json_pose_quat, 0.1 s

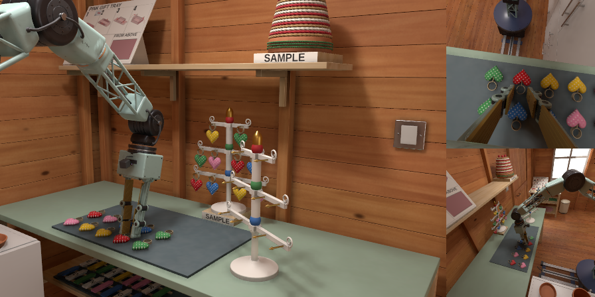R 904 205 40, -23 0 -97, -1 100 0, 38. Base. Camera 81 -736 510, 80 57 -17, 58 -81 1
{"arm": {"position": [0.904, 0.205, 0.040], "rotation": [0.114, 0.003, -0.993, 0.000], "gripper": 0.038}, "base": [0.000, 0.000, 0.000]}

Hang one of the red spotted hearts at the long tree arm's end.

{"arm": {"position": [0.905, 0.205, 0.039], "rotation": [0.112, 0.003, -0.994, -0.001]}}
